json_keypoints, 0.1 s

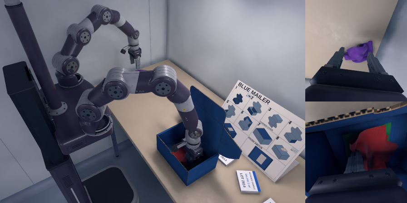R 395 -427 37, 0 0 -100, 0 100 0, 2. L 514 324 146, -1 0 -100, 1 100 0, 70. Base. Camera -64 -870 951, 38 65 -66, 85 -53 -3
{"right": {"points": [394.7, -427.2, 156.5, 394.6, -438.0, 36.5, 394.5, -416.0, 36.6]}, "left": {"points": [515.2, 323.7, 265.9, 514.4, 368.8, 146.0, 513.6, 279.2, 145.8]}, "base": [0.0, 0.0, 0.000]}

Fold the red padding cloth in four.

{"right": {"points": [393.1, -412.5, 177.5, 392.7, -422.3, 57.5, 392.6, -402.3, 57.5]}, "left": {"points": [515.0, 324.2, 265.9, 514.2, 369.1, 145.9, 513.5, 279.5, 145.8]}, "base": [0.0, 0.1, 0.000]}
